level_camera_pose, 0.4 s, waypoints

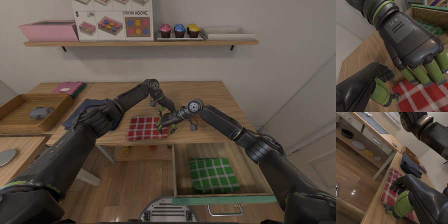R -10 518 350, -16 99 0, -99 -16 -2, 44, tips 15 18 124, 21 76 125, 4 76 125, -13 77 122, -27 79 109. L -12 516 463, -16 99 0, -99 -16 -2, 43, tips 15 -18 124, 21 -76 126, 4 -76 125, -12 -76 122, -28 -78 109. Base. Head 0 46. Camera 1431, 0 72 69, 100 0 0
R498629337484599500401484498044t500500500i500500500m500500500r500500500l500500500 L497629366484599500401484498043t500500500i500500500m500500500r500500500l500500500 B500500500 E500500

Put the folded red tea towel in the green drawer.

R495634340483599500401483498043r500499500 L495634368483598500402483498044
